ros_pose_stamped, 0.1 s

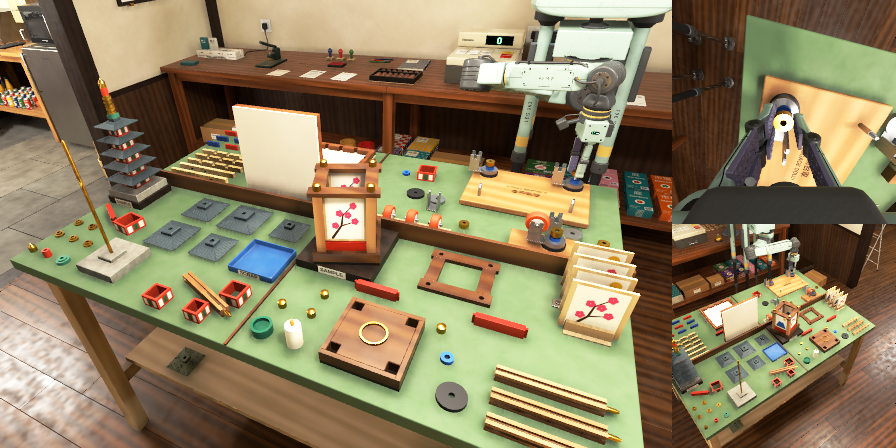R 573 28 80, 0 0 -100, 98 19 0, 23. Base. Camera 1796 -100 642, -74 -38 -56, -43 90 -5
pose: {position: {x: 0.5729, y: 0.0285, z: 0.0802}, orientation: {x: -0.635, y: -0.773, z: 0.001, w: 0.000}}
gripper: {position: 0.0231}
base: {forward: 0.0000, left: 0.0000, turn_left: 0.000}

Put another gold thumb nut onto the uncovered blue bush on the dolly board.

pose: {position: {x: 0.5727, y: 0.0287, z: 0.0755}, orientation: {x: -0.635, y: -0.773, z: 0.000, w: 0.000}}
gripper: {position: 0.0135}
base: {forward: 0.0001, left: -0.0002, turn_left: 0.000}
